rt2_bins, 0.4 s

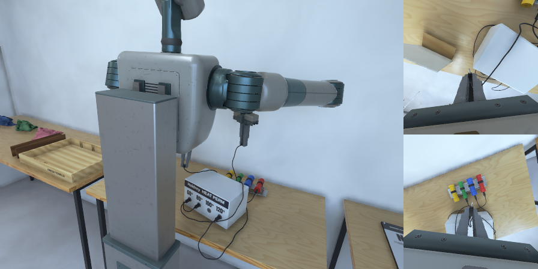R 503 -143 312, 6 -2 -100, -46 -89 -1, 11. L 281 75 225, -25 1 -97, 38 -92 -11, 11. Base. Camera -581 -436 739, 84 42 -33, 46 -89 5

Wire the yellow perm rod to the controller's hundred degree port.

0 119 156 59 129 136 171 255 89 91 88 119 97 76 254 128 128 128
